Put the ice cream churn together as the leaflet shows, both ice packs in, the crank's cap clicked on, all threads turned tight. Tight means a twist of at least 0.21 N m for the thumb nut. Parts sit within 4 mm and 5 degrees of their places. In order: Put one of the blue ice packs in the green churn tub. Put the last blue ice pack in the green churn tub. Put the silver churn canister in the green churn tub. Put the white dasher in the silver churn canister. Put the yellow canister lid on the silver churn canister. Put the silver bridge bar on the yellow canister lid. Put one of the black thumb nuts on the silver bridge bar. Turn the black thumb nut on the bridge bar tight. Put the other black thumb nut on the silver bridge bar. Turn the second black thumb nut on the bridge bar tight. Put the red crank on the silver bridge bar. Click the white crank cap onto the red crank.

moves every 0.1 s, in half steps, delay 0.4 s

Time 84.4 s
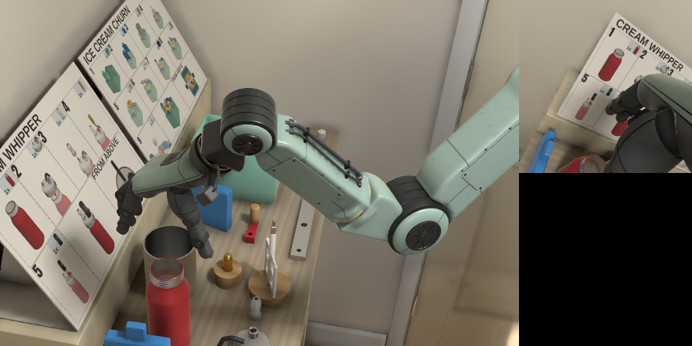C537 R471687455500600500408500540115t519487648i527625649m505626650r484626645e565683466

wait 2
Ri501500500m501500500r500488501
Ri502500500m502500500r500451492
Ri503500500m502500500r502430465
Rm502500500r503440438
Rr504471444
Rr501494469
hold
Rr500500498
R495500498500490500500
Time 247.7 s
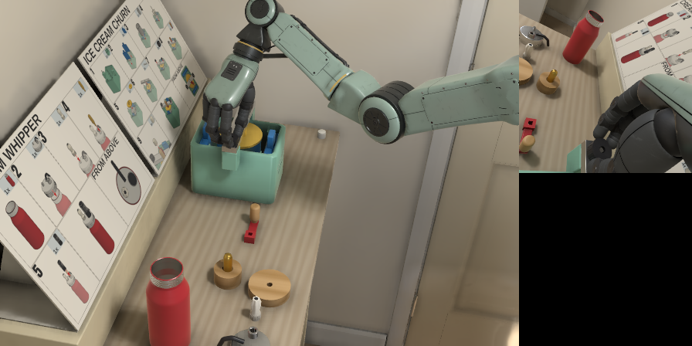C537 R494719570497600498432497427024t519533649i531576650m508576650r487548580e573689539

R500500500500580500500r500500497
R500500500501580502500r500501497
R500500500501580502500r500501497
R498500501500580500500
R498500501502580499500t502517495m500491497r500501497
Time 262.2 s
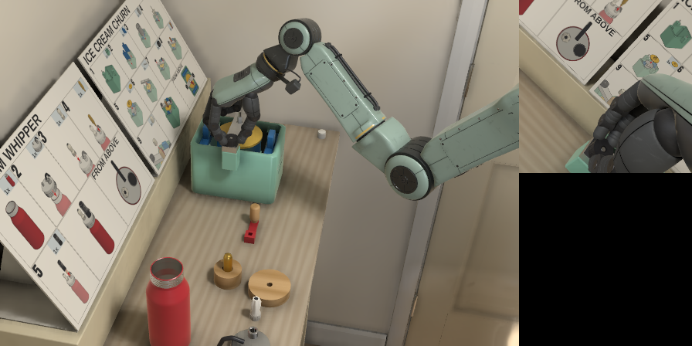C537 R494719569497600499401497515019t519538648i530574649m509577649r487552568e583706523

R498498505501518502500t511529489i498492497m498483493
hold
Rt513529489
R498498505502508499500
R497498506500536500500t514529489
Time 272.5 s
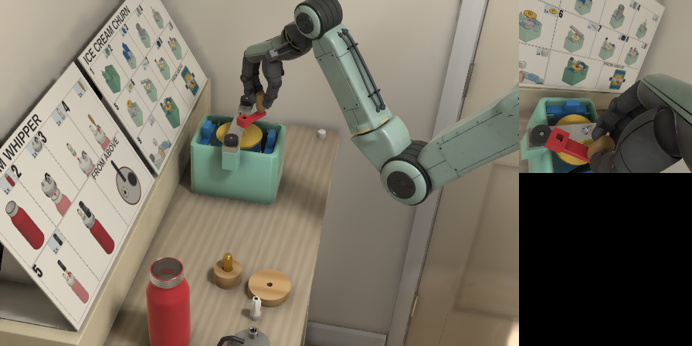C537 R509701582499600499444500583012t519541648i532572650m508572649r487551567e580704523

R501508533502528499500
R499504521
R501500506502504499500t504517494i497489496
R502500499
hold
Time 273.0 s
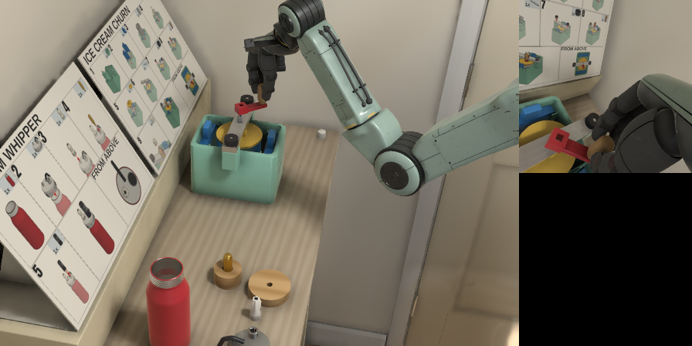C537 R510703593499600500472500596012t519541648i532572650m508572649r487551567e576701526

hold
hold
R501510497503506505500
R502520495504512507500
R502524495503508505500
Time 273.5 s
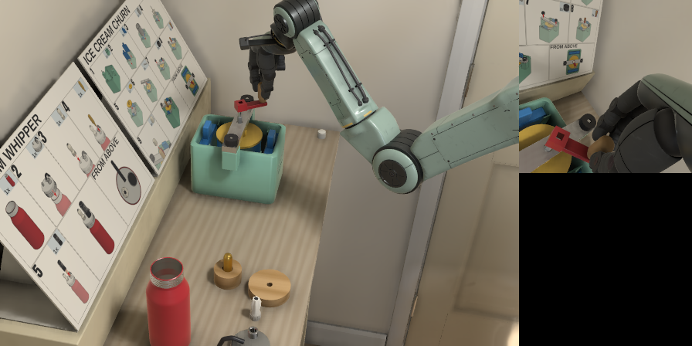C537 R510704594500600501474499597012t520541648i531573650m508571649r487551567e576700526

R499522498
R498518501
R500516500
R502518499
R499518498
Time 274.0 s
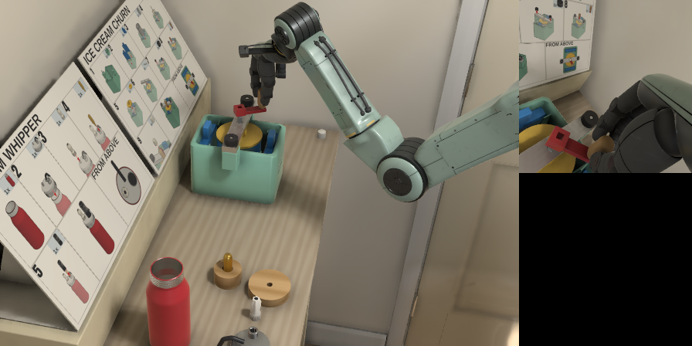C537 R510708594496600503480496598012t520541648i531573650m508571649r487551567e579704523

R500512500
hold
hold
hold
Rt502509498i499494498m500497499
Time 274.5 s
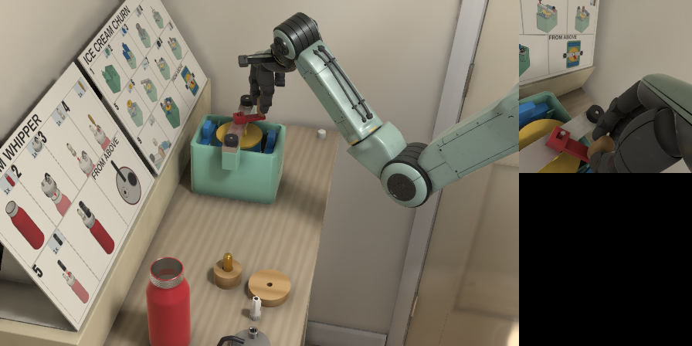C537 R510713594496600503480496598012t520541648i531573650m508571649r487551567e580705521

Rt499500500i500499500m500499500
Rt500499500i500501500m500501500
hold
Rt500500499i500501500m500501500
R499498498t500499500i500501500m500501500
Rt500495500i500505500m500505500r500500501
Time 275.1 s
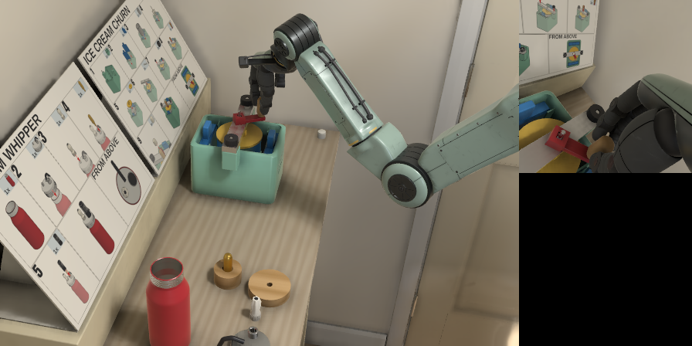C537 R510713594496600503480496598014t520539649i531573650m508572649r487551567e580705521

Rt500490500i499510499m500511500r500498506
Rt500492500i499507500r500499506
Rm500505500r500499506
Rr500499506
Rr500499506
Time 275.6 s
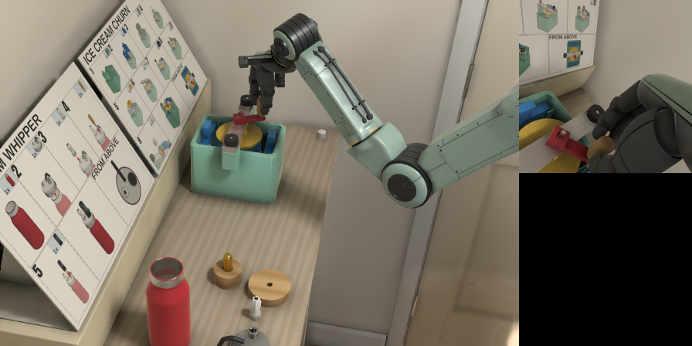C537 R510713594496600503480496598021t520536648i531577650m508576649r487551568e580705521

Rr500499504
Rm500500501
hold
hold
R500476500
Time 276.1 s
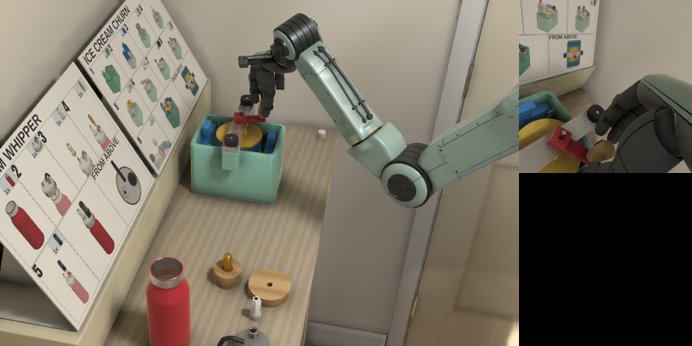C537 R510713594496600503480496598035t520529648i530583650m508583649r487549579e580705521

R504452503500498500500
R512444514502488499500
R526450529503478496500
R545464551503472496500
R558484569504468498500
R566498579504466498500
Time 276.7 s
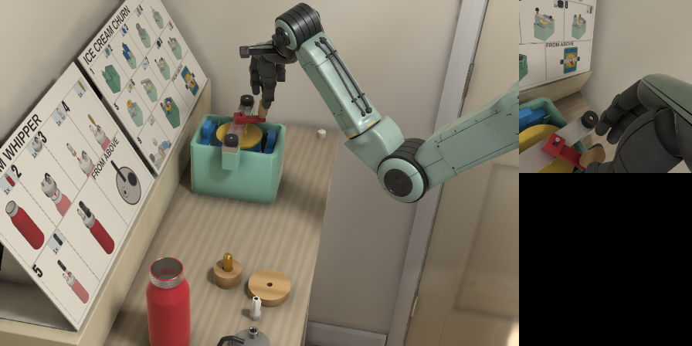C537 R511705595496600503476496597035t520529648i530583650m508583650r487548579e578703524

R567502578505468497500
R566506576505470497500
R565514572504468495500
R556534564503468496500
R546556553503470496500
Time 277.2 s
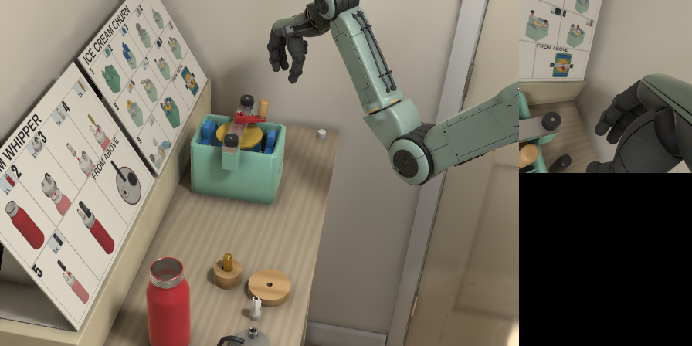C537 R527700613498600506448494585035t520529648i530583650m508583650r487548579e588702536

R536574542504468495500
R528584533504466495500
R524592528504468495500
R522596525503468494500
R522598525503468494500
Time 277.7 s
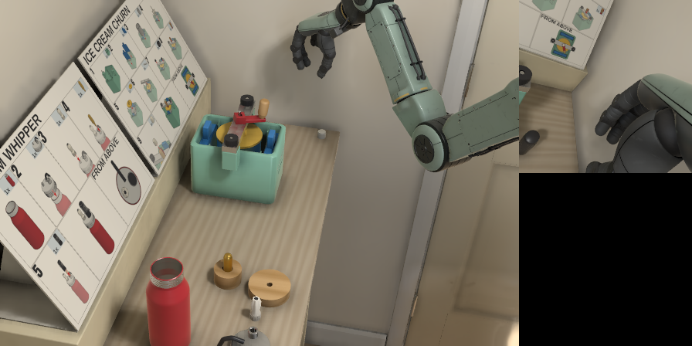C537 R541712630500600509424494565035t520529648i530583650m508583650r487548579e600702544

R522598525504470495500
R520590521504472495500
R518580518504474495500
R514560513503482496500
R507540510502488499500
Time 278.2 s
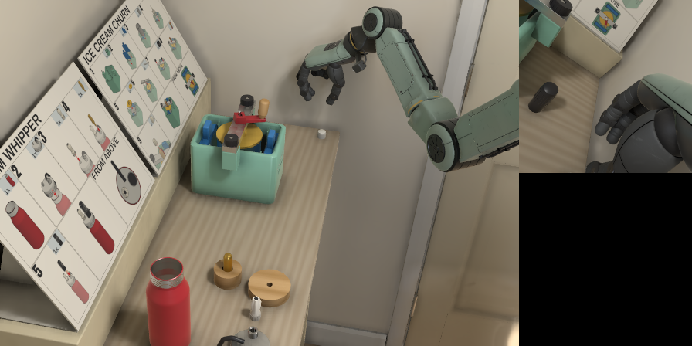C537 R547738637503599513408497538035t520529648i530583650m508583650r487548579e606703546

R503518505502494499500
hold
R501500497500500500500
hold
R500502500
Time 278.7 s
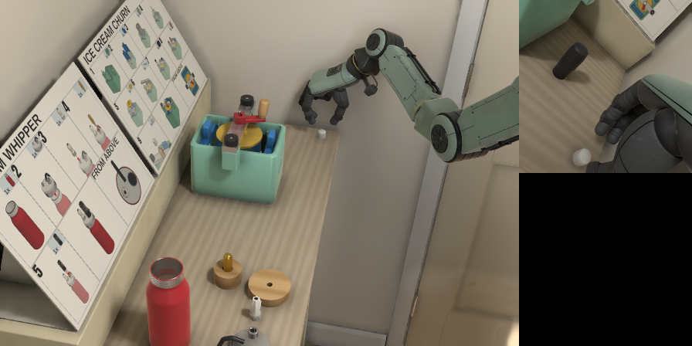C537 R551752641503599515403499523035t520529648i530583650m508583650r487548579e608700549

R500514500
R502528499499500498500t500501501i500498500m500497500
R502532499t500504501i500495500m500495500
R500528500t500505500
R501526497t500508498i500496499m500496498
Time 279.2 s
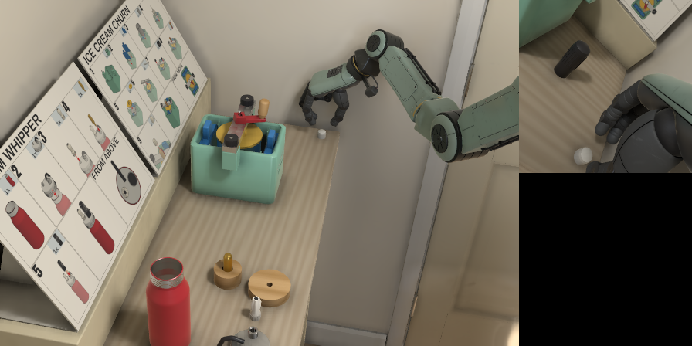C537 R551753641503599515403499523035t520529648i530583650m508583650r487548579e608700549

R501524497t500502500i500499500m500499500
R500514500
R500504500
Rt500499500
Rt500502500i501499501m500498500
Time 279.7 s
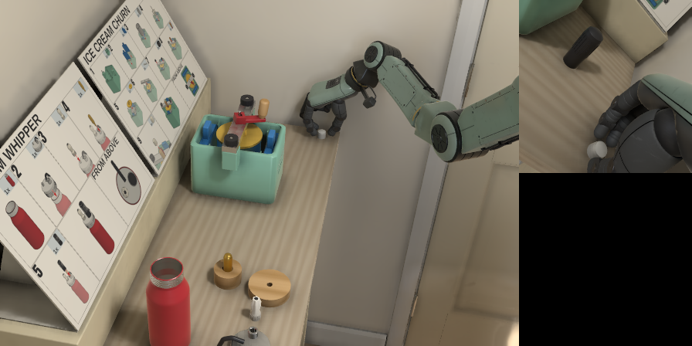C537 R551761641504599514403500523022t520536648i530577650m508577649r487548579e608700549

Rt500506499i501496500m500494499
Rt500506500i500495500m500494500
Rt500505500i500493500m500495500
Rt500499500m500501500
Rt500501499i500498499m500498499
Rt501513496i499494497m499493497r500500499
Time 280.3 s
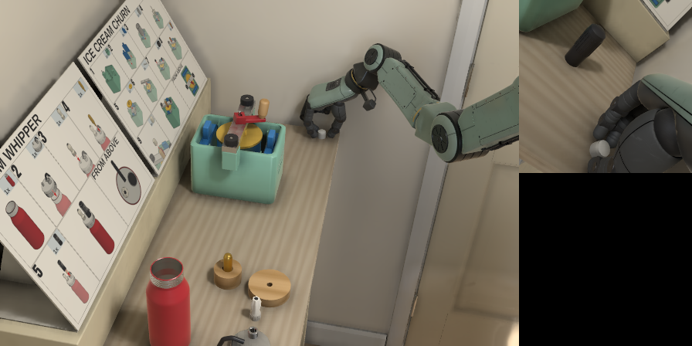C537 R551761641503599515403500523018t520538649i531575650m508574650r487548579e608700549

Rt502526491i498489495m499488495r500500496
Rt504533487i497485494m499485493
Rr500500496
Rt503530488r500500497
Rr500500497
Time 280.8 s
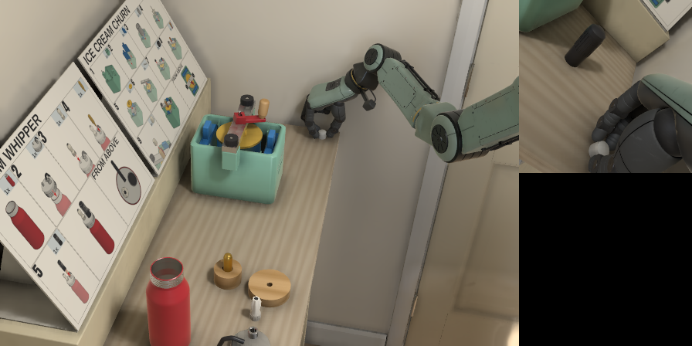C537 R551762641503599515403500523013t520539648i531571650m508572650r487548579e608700549

Rr500501497
R500498500
R495478496r500501497
R489450492t503527490i498487495m499487494r500501497
R483424484t502521493i498490497m500490496r500501497
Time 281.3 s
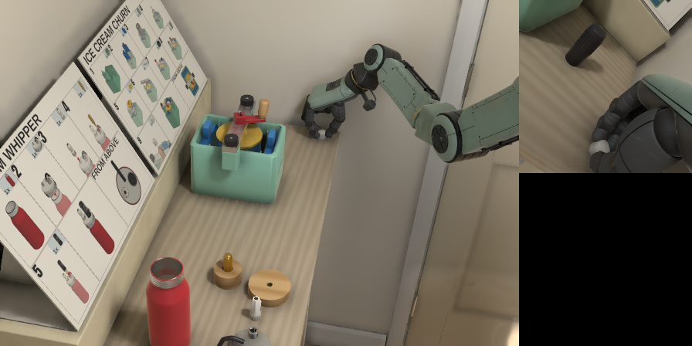C537 R551762641504599515403500523011t520541648i531571649m508571649r487549573e608700549

R476410476t502522492i498489496m500489495
R472404472500502500500t503525491i497487496m500488495r500501498
R471404475t503528489i497485495m499486494
R470404473499500498500t503530488i497485494m499485493
R470404473499500498500
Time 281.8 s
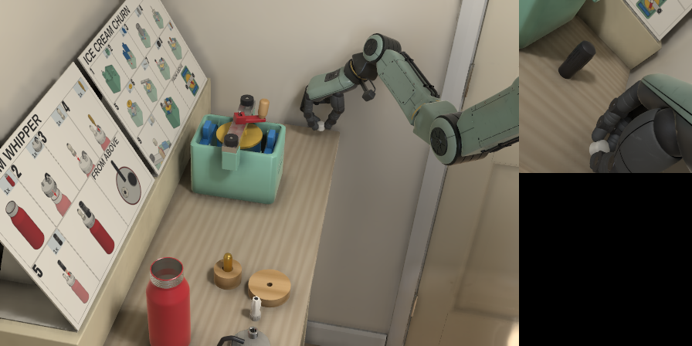C537 R548749638504599515403500523011t520541648i531571650m508571649r487550568e607702547

R467404472
R465408467
R456416458499502498500
R447428451
R437452440
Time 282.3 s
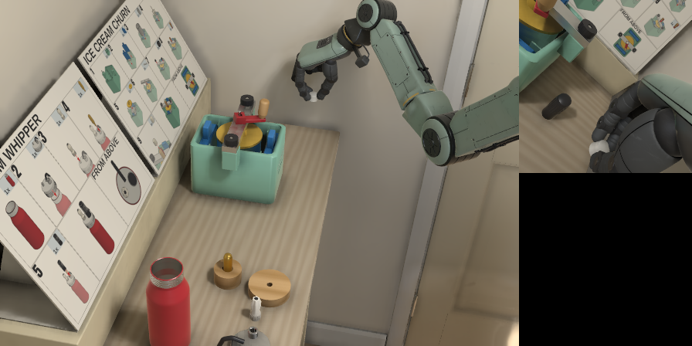C537 R540723631504599516403500524011t520541648i531571650m508571649r487551567e601699548

R429474433500500500500
R427490430
R426496428
R426500428
R426502428
